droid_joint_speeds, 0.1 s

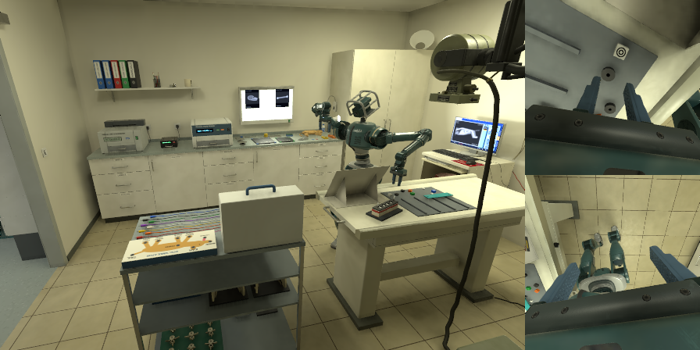R joints 143 42 -102 112 -45 98 -111, 319 -149 429, 0 0 -100, 0 -100 0, 110. L joints 73 131 -99 131 84 -66 -1, 142 493 107, 0 0 -100, -3 -100 0, 37. Torso joints 463. Base. Camera 1913 1729 876, -43 -84 -34, -89 46 -1

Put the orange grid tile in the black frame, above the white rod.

[0.01, -0.02, 0.01, 0.00, 0.01, 0.00, 0.01, 0.00, 0.00, 0.01, -0.01, -0.01, 0.01, 0.01, -0.02, 0.66, 0.000, 0.035, -0.009, 0.34]
